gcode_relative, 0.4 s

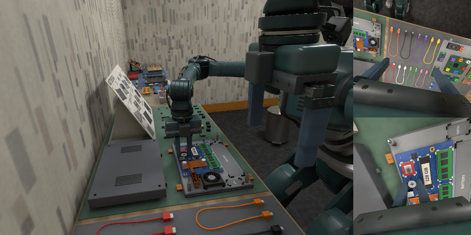R 471 -35 36, 0 0 -100, -100 0 0, 24. L 398 325 266, 0 0 -100, 0 100 0, 110. Base. Camera 570 576 407, -12 -92 -37, -99 15 -5

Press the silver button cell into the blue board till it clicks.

T1 G91 G1 X-0.7 Y-0.8 Z4.9
